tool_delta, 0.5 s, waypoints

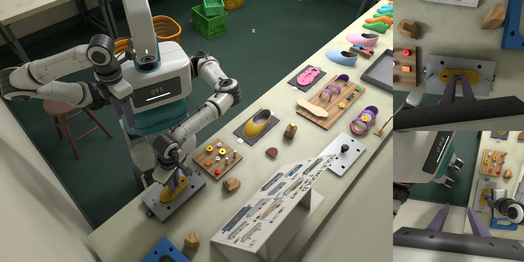R -258 645 590, 0 100 0, 70 0 -72, 57. L -116 899 468, 0 100 0, -52 0 -85, 17. Base. Camera 954, -3 77 63, 100 4 0

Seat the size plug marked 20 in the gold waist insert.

R500500500 L500500499500500500515 B500500500
